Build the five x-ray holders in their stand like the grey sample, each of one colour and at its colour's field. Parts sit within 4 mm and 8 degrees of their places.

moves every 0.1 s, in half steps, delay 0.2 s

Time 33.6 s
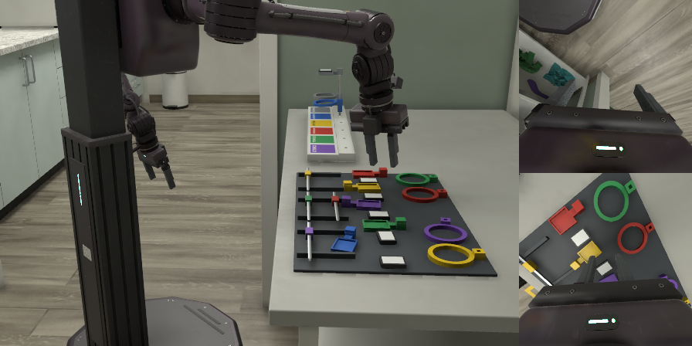C518 R564596557517598509584490446036e486514525 L417662716522596519434500576110e367539746

R483510395493472507500e500464500
R482510393493472507500e510460504
R480512395492470509500e519466506
R479514396490470507500e524474509
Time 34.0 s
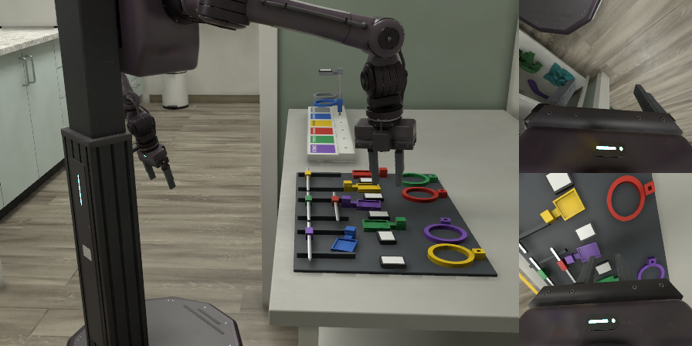C518 R561599533510599507593493465036e484507524 L417662716522596519434500576110e367539746

R479514402492470506500e532468513
R479510410493472507500e540460518
R483508427495478506500e542458522
R485506448494484503500e538466521
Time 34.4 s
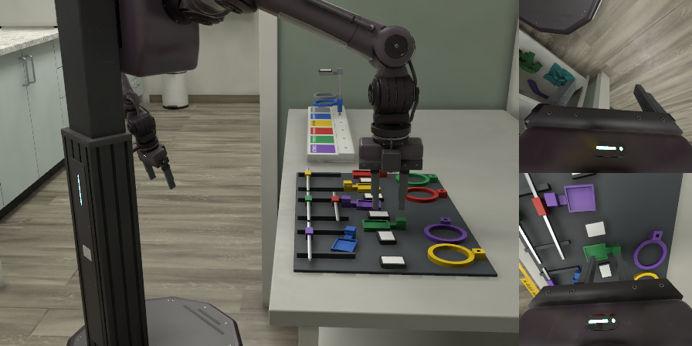C518 R557602511503600503599498487036e490500526 L417662716522596519434500576110e367539746

R490502472496490502500e523482513
hold
R496498499
R496498499500500500500
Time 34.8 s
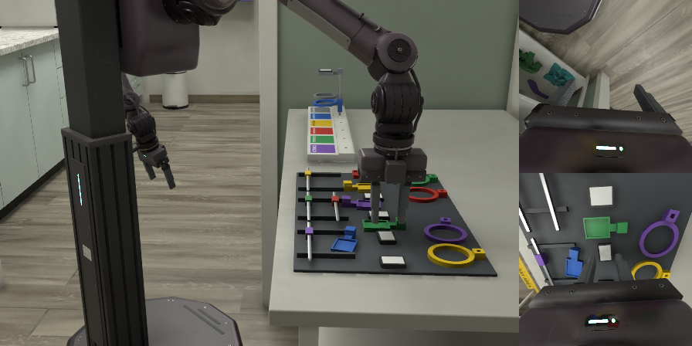C518 R555603501500600500600500498036e497493530 L417662716522596519434500576110e367539746

hold
hold
hold
hold
R497498503
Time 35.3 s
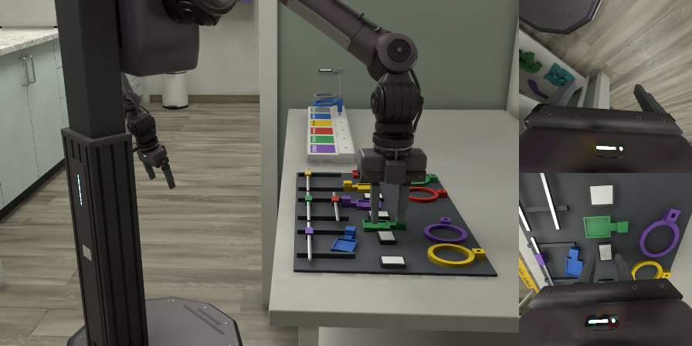C518 R555603501500600500600500498036e497493530 L417662716522596519434500576110e367539746

R496500504
hold
hold
R499514499
R499530499e520506508
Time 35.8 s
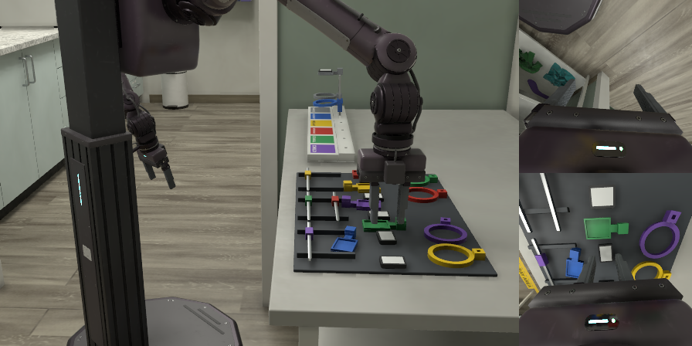C518 R555603502500600500600500498036e497493530 L417662716522596519434500576110e367539746

R500536500e523504510
R497530497e522506509
R497516500e512502505
R497502500
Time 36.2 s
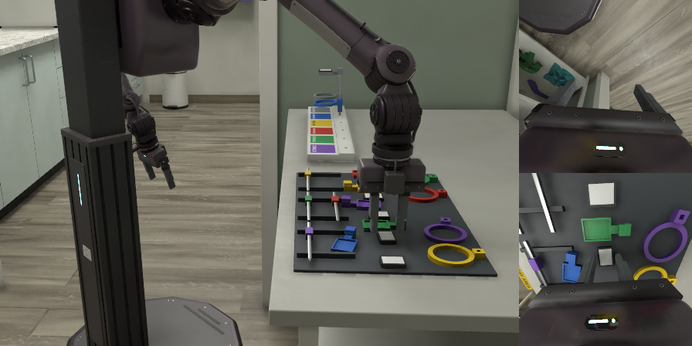C518 R555609501500600500600500498036e501494532 L417662716522596519434500576110e367539746

hold
R497498500499500499490
hold
hold
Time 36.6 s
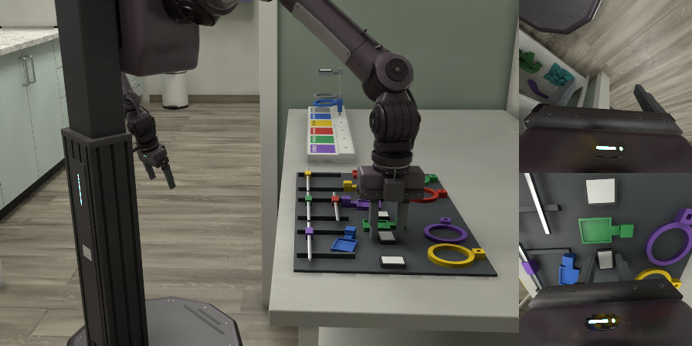C518 R555611501500600500600500498036e502494532 L417662716522596519434500576110e367539746

hold
hold
hold
hold
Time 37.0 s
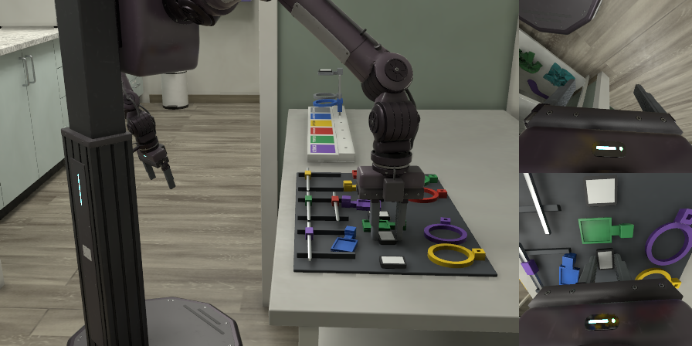C518 R555611501500600500600500498031e502494532 L417662716522596519434500576110e367539746

hold
R497480500
R493466499500502500500e493472505
R480462492500508500500e492464506
R464466486500516500500e485462505
R450474478501522499500
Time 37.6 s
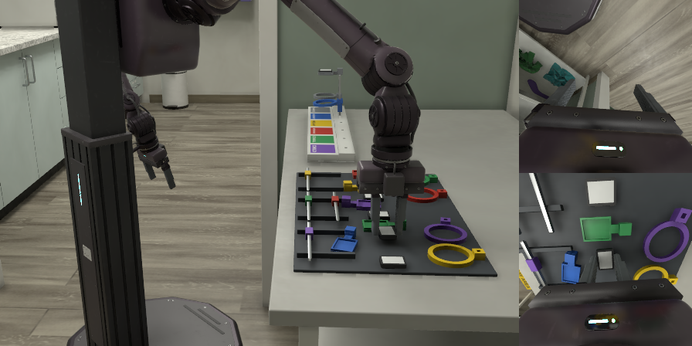C518 R555608501500600499600500498030e501491532 L417662716522596519434500576110e367539746

R440488474503526500500
R438504476501528501500
R444514481500528500500
R457518488500522500500
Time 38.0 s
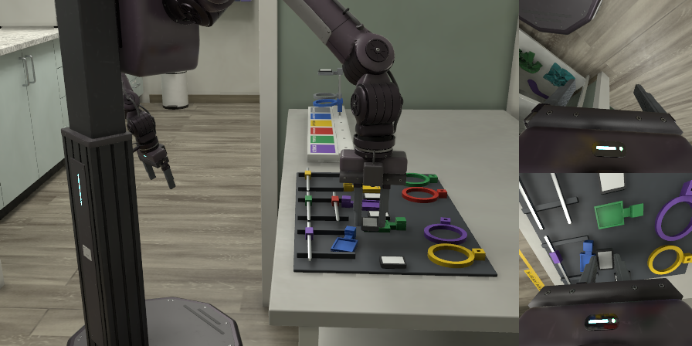C518 R545603497500600500598500482030e495485532 L417662716522596519434500576110e367539746

R469518493500514500500
R481510497
R493502499499502499500
hold
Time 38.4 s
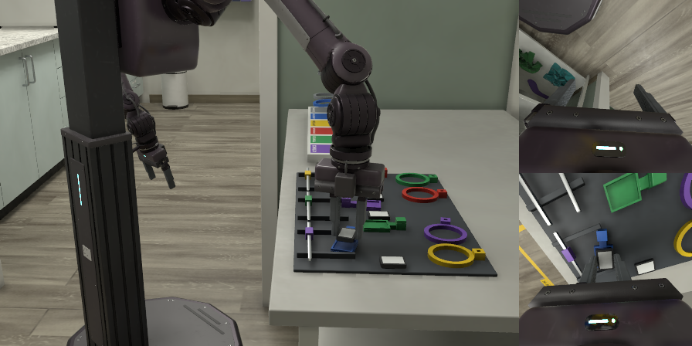C518 R536607493500600500594500466030e491485530 L417662716522596519434500576110e367539746

hold
R500504500
R501510499
R500512500
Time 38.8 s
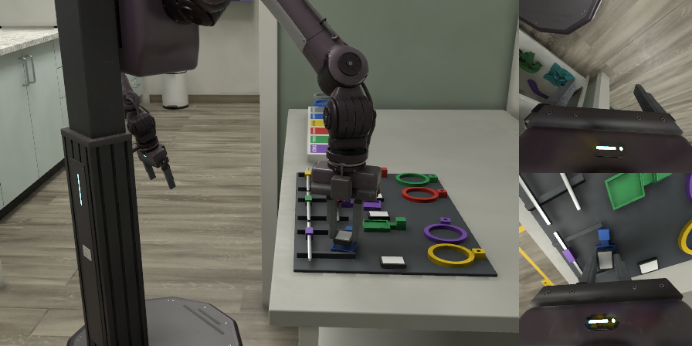C518 R535607493500600500594500465030e490485530 L417662716522596519434500576110e367539746

R497508500
R497504500500500500500
hold
hold
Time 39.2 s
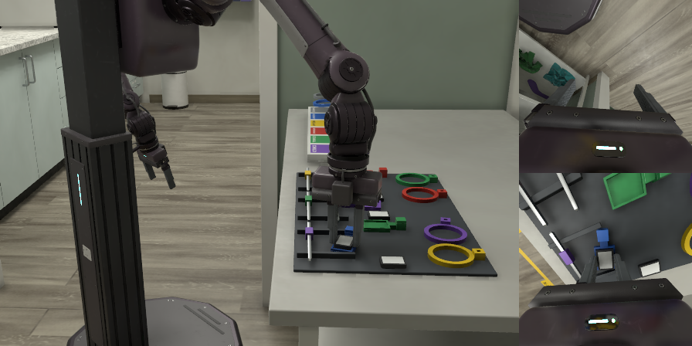C518 R535610493500600500594500465030e491487530 L417662716522596519434500576110e367539746

R499498499500500500510
R499498499500500500505
hold
hold
hold
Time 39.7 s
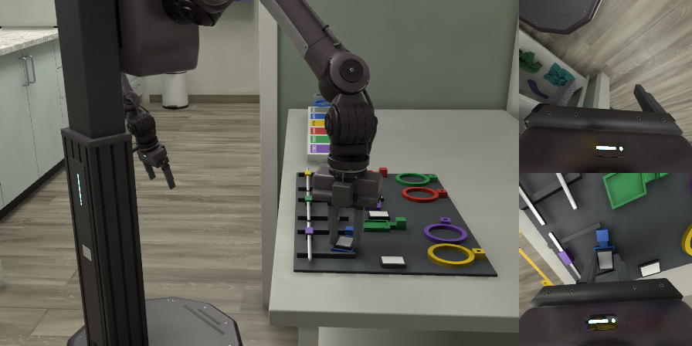C518 R535610493500600500594500465030e492487530 L417662716522596519434500576110e367539746

hold
R497488503
R497470503e486486501
R499464504504500498500
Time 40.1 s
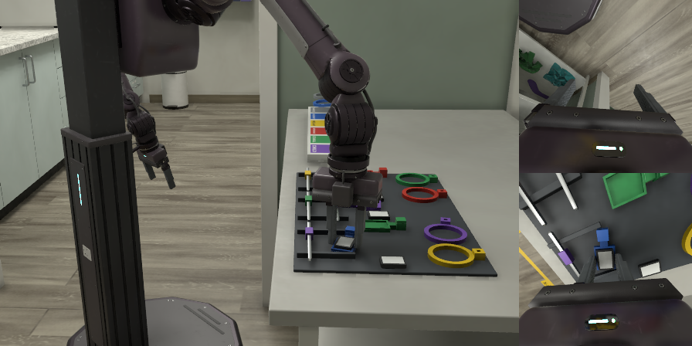C518 R535610493500600500594500465035e492487530 L417662716522596519434500576110e367539746

R502474510513500495500
R503486514520500494500
R506494520525500490500
R510496525531500487500
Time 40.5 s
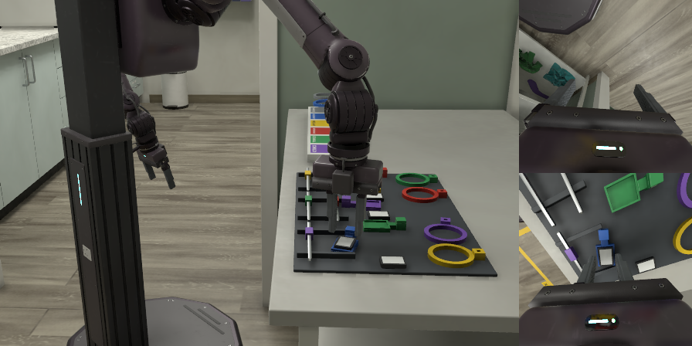C518 R536604494502600504594500465035e489485530 L417662716522596519434500576110e367539746

R507494525533500487500
R505492524533500487500
R505494524532500489500
R504494522526500489500
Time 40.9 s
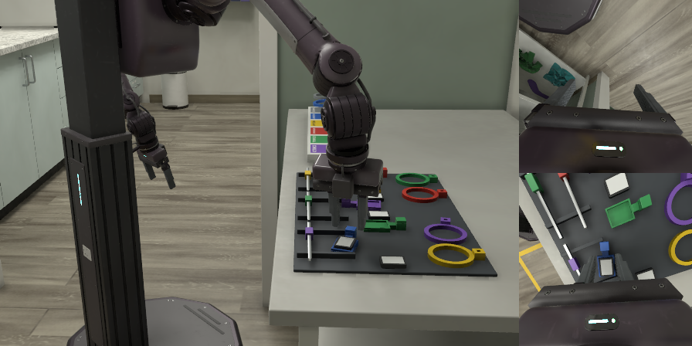C518 R538603499509596526594500465035e486488528 L417662716522596519434500576110e367539746

R504494517519500491500
R500496511513500495500
hold
hold
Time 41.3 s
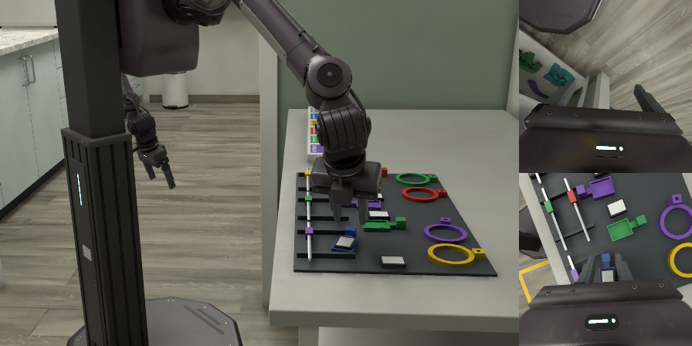C518 R539602503517588545594500465035e483494526 L417662716522596519434500576110e367539746

R500498500
hold
R500508500
R500524500
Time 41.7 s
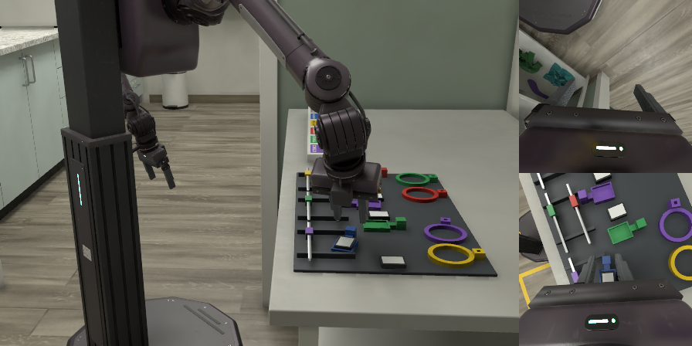C518 R539602504517587547594500465035e483495526 L417662716522596519434500576110e367539746

R500534503
R500534500
R499524501
hold
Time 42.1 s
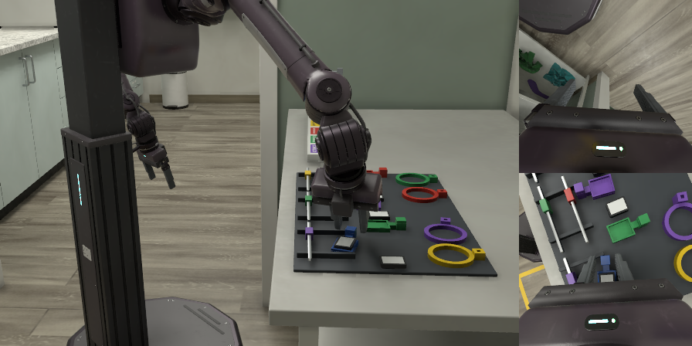C518 R540608504517587547594500465035e485498525 L417662716522596519434500576110e367539746

R497500500
R497500500500500500465
hold
hold
hold
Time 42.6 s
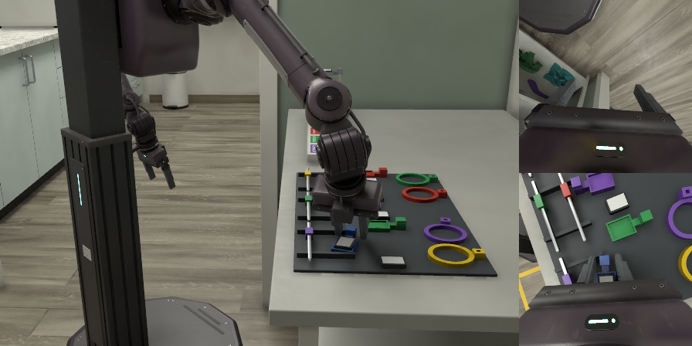C518 R540610504517587547594500465035e485501525 L417662716522596519434500576110e367539746

hold
hold
hold
hold
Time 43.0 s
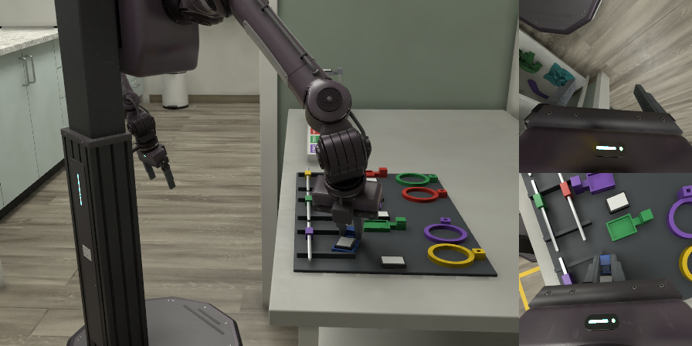C518 R540610504517587547594500465017e485501525 L417662716522596519434500576110e367539746

R497476503
R502458507500502500500
R510458525501506499500
R520468549501510499500e469476498
R530476571500516500500
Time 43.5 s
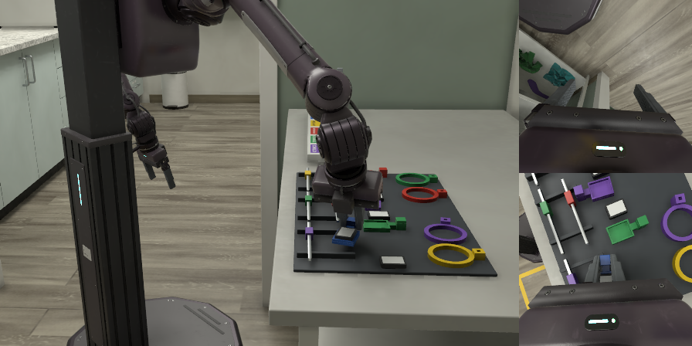C518 R540605505518587546593500464017e484497525 L417662716522596519434500576110e367539746

R539482588500518500500
R543482594500518500500
R545480596500520500500
R542480596500520500500e474508495
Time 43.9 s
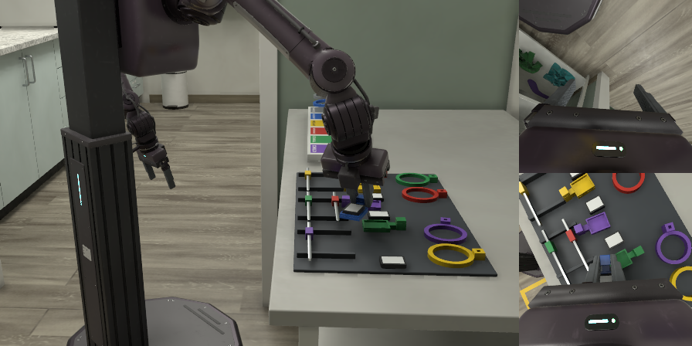C518 R548600522523587544588500453017e477492525 L417662716522596519434500575110e367539746

R541482597501520499500
R535480598501520499500
R528478599500518500500
R524476601500518500500
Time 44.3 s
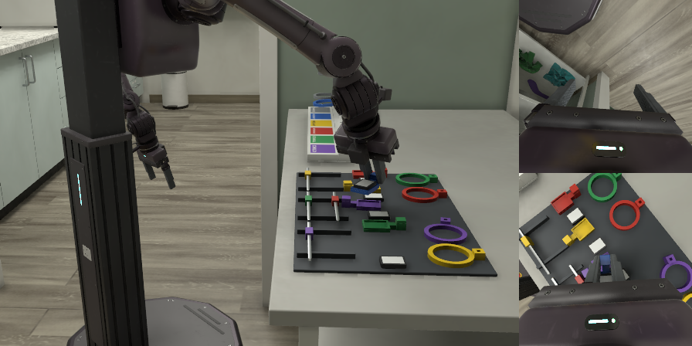C518 R558597543530587540580500440017e473493524 L417662716522596519434500576110e367539746

R520476603500518500500e508518497
R513476601500516500500e511520497
R507476602501516499500
R503474603501514499500
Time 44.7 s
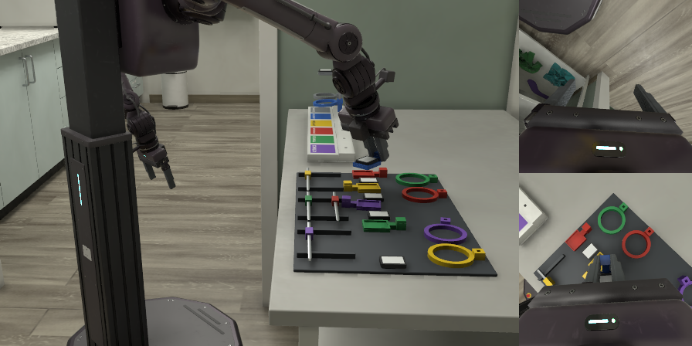C518 R563592566535587535571500430017e473496524 L417662716522596519434500576110e367539746

R498472602500514500500
R496474602500514500500
R493474602500514500500e561522510
R490472602500514500500e573528515
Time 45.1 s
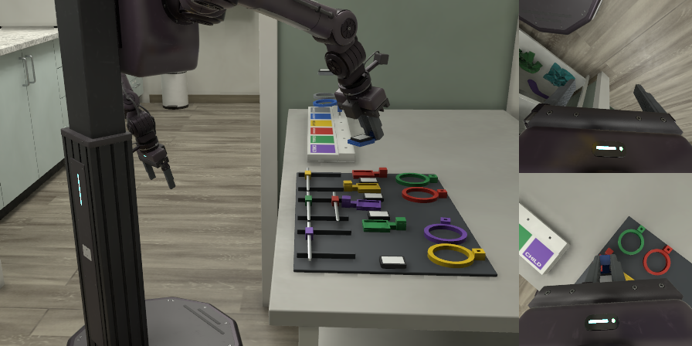C518 R564586588539587531563500422017e480498524 L417662716522596519434500576110e367539746

R486472601500512500500e583522525
R483472601500512500500e591522535
R481474600500512500500e602530548
R483470601500512500500
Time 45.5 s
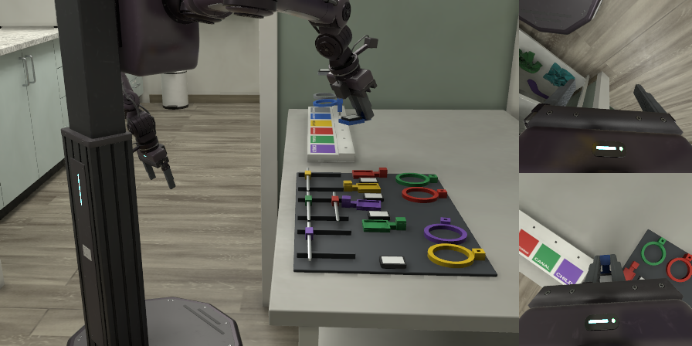C518 R562581611542587527555500416017e495503528 L417662716522596519434500575110e367539746

R483472601500512500500
R483476601500514500500
R481478600500514500500
R485482578500510500500e572494599 Le500500500
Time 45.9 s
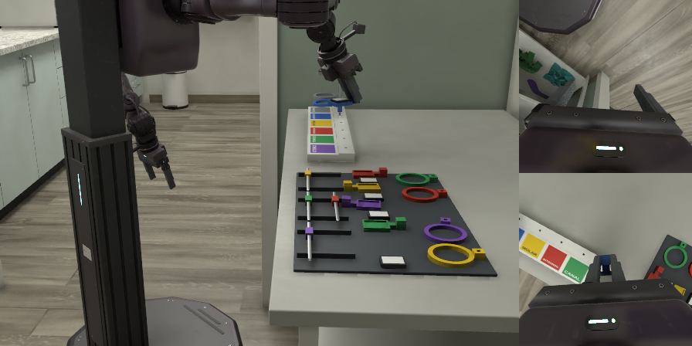C518 R558575633544587523547500412017e518509542 L417662716522596519434500576110e367539746

R488488554500508500500e544466573 Le500500500
R492490541501508499500e529462560
R492492539500506500500e525464558
R494492551501508501500e524456574
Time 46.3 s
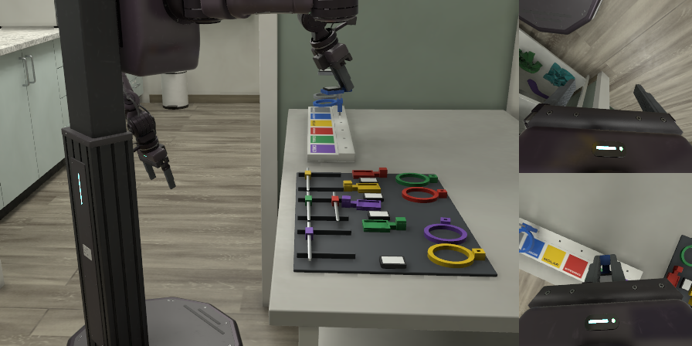C518 R556572650546587520540500408017e535509563 L417662716522596519434500575110e367539746

R492488577501512501500e524442609
R490486597500516500500e518434637
R490488605500518500500e502432646
R491492604500520500500e483432642
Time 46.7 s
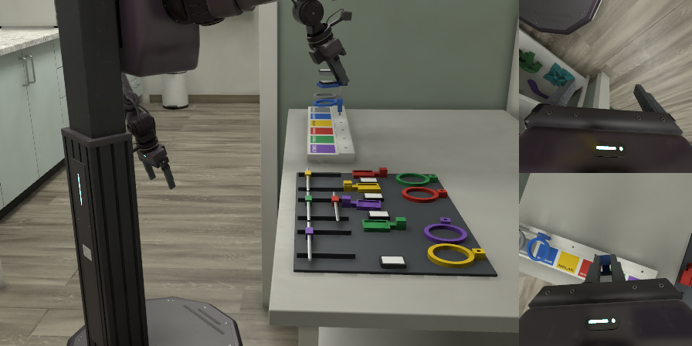C518 R555570664547587516532500405017e540499580 L417662716522596519434500576110e367539746

R493494602500520500500e465438642
R496496602500520500500e450450636
R498498602500522500500e439464631
R501502602501522499500e437490624
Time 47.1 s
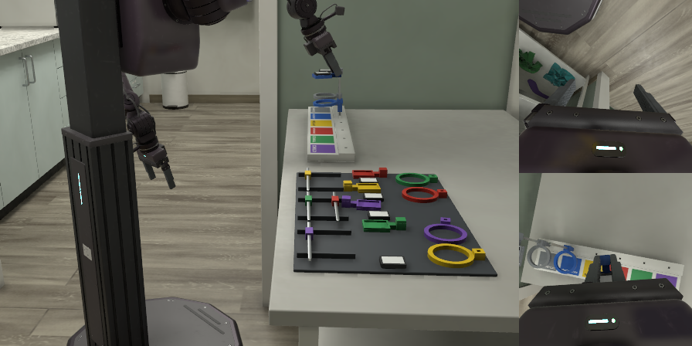C518 R554569687549587508517499401017e537484612 L417662716522596519434500576110e367539746

R504506596501522499500e433510617
R505508583501520499500e435524603
R504506566503516500500
R503504541501512501500
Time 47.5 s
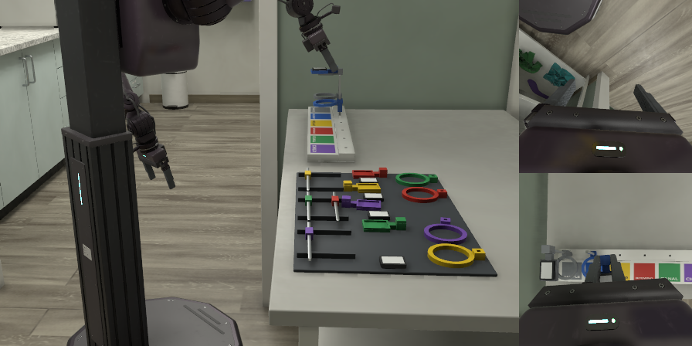C518 R554570709550587499499499400017e523480639 L417663716522596519434500576110e367539746

R501502514
hold
hold
R500498497
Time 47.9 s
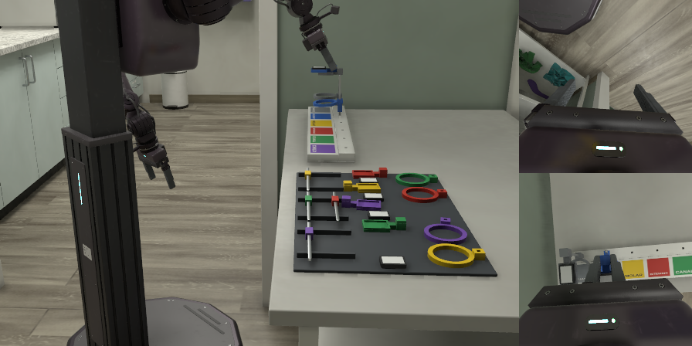C518 R555571717550587496492500400017e515486651 L417662716522596519434500576110e367539746

hold
hold
hold
R500498494
